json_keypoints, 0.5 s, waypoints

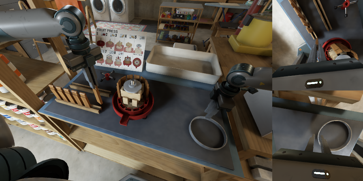R 559 -245 60, 1 0 -100, -100 1 -1, 24. L 446 320 220, 0 0 -100, 93 -38 0, 8. Base. Head 17 46. Camera 132 24 583, 66 20 -72, 29 -96 0
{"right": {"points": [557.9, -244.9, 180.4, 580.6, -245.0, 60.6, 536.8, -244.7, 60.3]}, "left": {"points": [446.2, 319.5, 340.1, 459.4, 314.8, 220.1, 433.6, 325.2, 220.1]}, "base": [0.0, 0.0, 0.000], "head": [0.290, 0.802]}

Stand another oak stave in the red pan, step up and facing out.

{"right": {"points": [558.1, -245.5, 180.1, 580.8, -245.5, 60.3, 537.1, -245.3, 60.0]}, "left": {"points": [482.6, 222.7, 349.0, 487.8, 214.0, 229.1, 477.9, 231.3, 229.0]}, "base": [0.0, 0.1, 0.000]}
